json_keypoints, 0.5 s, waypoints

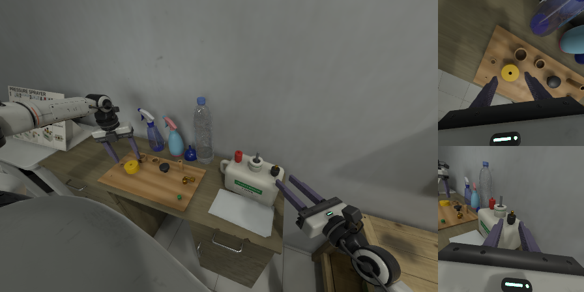R 539 62 159, 55 82 -18, 83 -56 0, 43. L 324 683 90, 1 -1 -100, 80 -60 2, 76. Base. Head 36 40. Camera 139 49 594, 62 44 -64, 58 -81 0
{"right": {"points": [473.2, -36.0, 180.1, 512.7, 79.7, 158.9, 565.3, 44.5, 159.0]}, "left": {"points": [322.7, 684.9, 210.1, 362.4, 654.5, 90.9, 285.7, 712.3, 89.3]}, "base": [0.0, 0.0, 0.000], "head": [0.620, 0.699]}

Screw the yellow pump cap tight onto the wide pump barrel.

{"right": {"points": [505.5, 9.2, 167.6, 544.0, 125.2, 146.4, 596.9, 90.5, 146.5]}, "left": {"points": [324.2, 685.8, 158.9, 362.4, 657.1, 38.8, 285.4, 714.5, 38.9]}, "head": [0.618, 0.699]}
